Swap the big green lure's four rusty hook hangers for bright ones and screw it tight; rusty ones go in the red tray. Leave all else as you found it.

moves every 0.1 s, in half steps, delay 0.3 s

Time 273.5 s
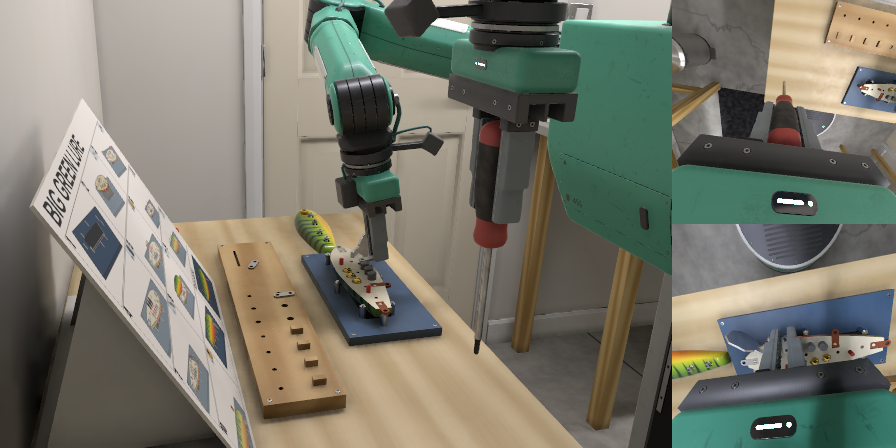C520 R517597464517598505527500404009e502520550 L533549373502600500473501596029e606508315

R502500496
R502500500
R502502500500500504500
R504504500498500506500
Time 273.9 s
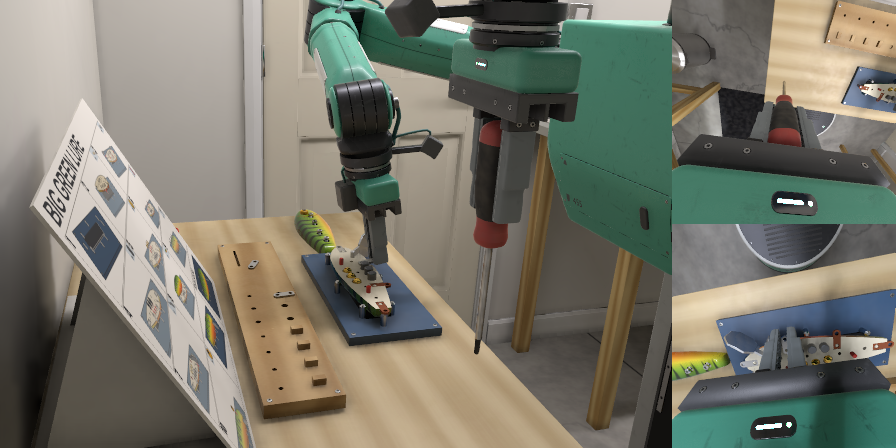C520 R517598464517598505527500404009e502521550 L533549373502600500473501596029e606508315

R504502498
hold
hold
R502500500500500502506
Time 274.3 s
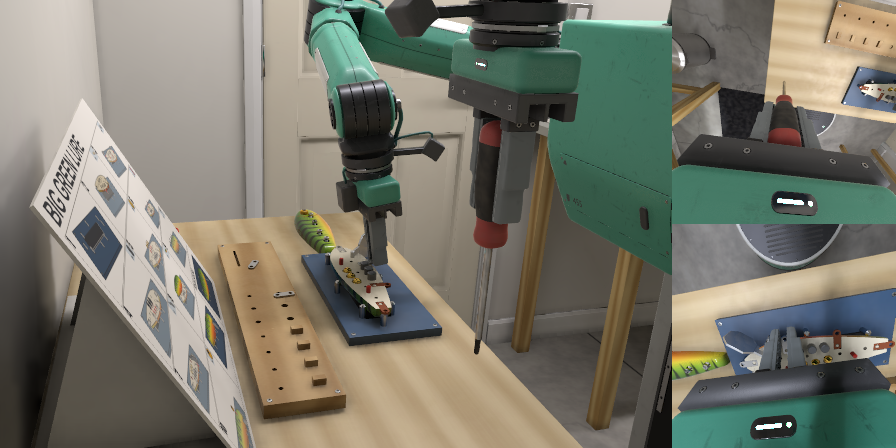C520 R517598464515599505527500404009e502521550 L533549373502600500473501596029e606508315

hold
hold
hold
R504494498
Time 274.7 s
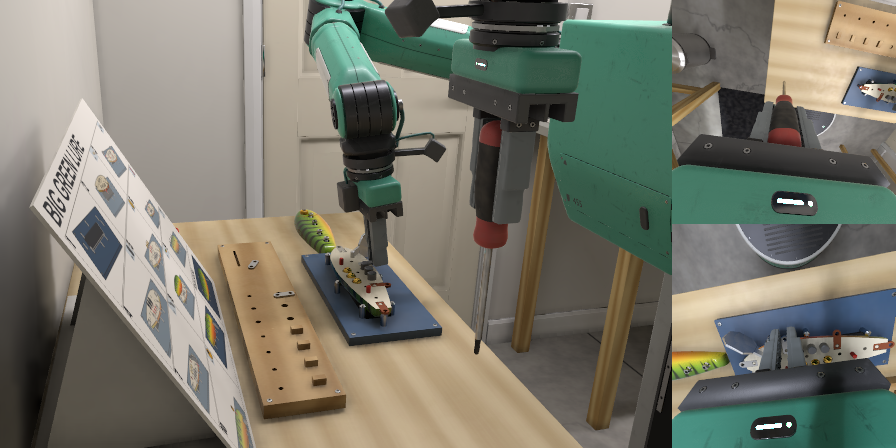C520 R517599464514599504527500404010e502520550 L533549373502600500473501596029e606508315

R504486498
R502476498
R502464500
R504468500
